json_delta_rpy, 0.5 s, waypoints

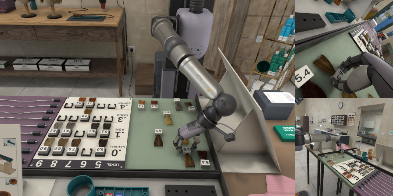R 626 -90 880, 0 0 -100, 8 -100 0, 22, tips 13 21 104, 20 55 106, 6 56 105, -8 35 50. Base. Camera 1108 -225 1433, -82 0 -58, -1 100 1

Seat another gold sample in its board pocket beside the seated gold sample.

{"arm": {"position": {"x": 8.3, "y": -23.6, "z": 52.8}, "rotation": {"roll": -0.1, "pitch": -0.4, "yaw": 9.3}, "grip": 0.09, "thumb": {"thumb_x": 1.0, "thumb_y": 7.2, "thumb_z": -1.6}, "index": {"index_x": -0.6, "index_y": -4.1, "index_z": -1.0}, "middle": {"middle_x": -0.5, "middle_y": -1.6, "middle_z": -0.5}, "ring": {"ring_x": 0.0, "ring_y": 0.0, "ring_z": -0.1}}, "base": {"forward": -0.2, "left": 0.1, "turn_left": 0.0}}
